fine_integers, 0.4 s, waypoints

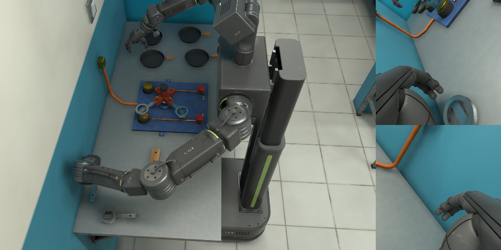R 502 -394 117, 0 0 -100, 97 26 0, 68, tips 13 -1 105, 20 80 105, 5 80 105, -8 34 55, -18 33 50. L 594 239 45, 16 0 -99, 0 100 0, 52, tips 12 -7 105, 20 -72 106, 5 -72 106, -8 -34 56, -18 -33 50. Base. Camera 191 899 1279, 3 -59 -81, -100 -5 0
50200,-39392,11735,19153,24879,61,6779,1279,-80,10453,1972,7956,10535,514,7962,10523,-823,3376,5532,-1770,3280,5044,59369,23916,4504,-63,29828,24,5192,1242,-731,10482,2027,-7199,10593,517,-7167,10562,-849,-3355,5577,-1767,-3317,4963,0,0,0

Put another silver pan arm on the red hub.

50207,-39379,11741,19157,24882,53,6769,1291,-108,10449,1969,7974,10533,515,7932,10523,-825,3380,5511,-1749,3280,5058,59456,23959,1017,-62,29839,21,7209,1245,308,10465,2023,-8154,10574,515,-8181,10550,-855,-3346,5567,-1740,-3321,4947,-19,-12,0
